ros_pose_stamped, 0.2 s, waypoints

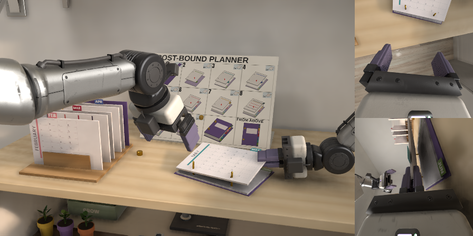R 141 -212 810, 46 88 -13, 9 -19 -98, 4. L 60 45 926, 34 -40 -85, -77 -64 0, 94. Base. Camera -636 216 1184, 92 -25 -29, -26 -96 -1
right_pose: {position: {x: 0.1410, y: -0.2121, z: 0.8099}, orientation: {x: -0.741, y: 0.118, z: -0.208, w: 0.627}}
right_gripper: {position: 0.0038}
left_pose: {position: {x: 0.0600, y: 0.0454, z: 0.9264}, orientation: {x: 0.871, y: -0.407, z: 0.250, w: 0.115}}
left_gripper: {position: 0.0940}
base: {forward: 0.0000, left: 0.0000, turn_left: 0.000}

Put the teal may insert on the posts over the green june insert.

right_pose: {position: {x: 0.1411, y: -0.2122, z: 0.8101}, orientation: {x: -0.742, y: 0.117, z: -0.208, w: 0.626}}
right_gripper: {position: 0.0178}
left_pose: {position: {x: 0.0603, y: 0.0452, z: 0.9265}, orientation: {x: 0.871, y: -0.407, z: 0.250, w: 0.115}}
base: {forward: 0.0000, left: 0.0001, turn_left: 0.000}
